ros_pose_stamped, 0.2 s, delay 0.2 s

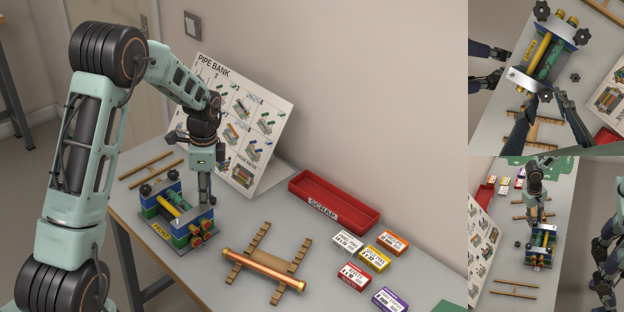R 484 146 123, -1 0 -100, 79 62 -1, 38. Base. Camera -139 -493 974, 59 51 -63, 66 -75 0
pose: {position: {x: 0.4844, y: 0.1465, z: 0.1234}, orientation: {x: -0.438, y: -0.899, z: 0.001, w: 0.004}}
gripper: {position: 0.0381}
base: {forward: 0.0000, left: 0.0000, turn_left: 0.000}

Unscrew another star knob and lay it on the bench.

pose: {position: {x: 0.4840, y: 0.1466, z: 0.1235}, orientation: {x: -0.794, y: -0.608, z: 0.003, w: 0.002}}
base: {forward: 0.0000, left: 0.0001, turn_left: 0.000}
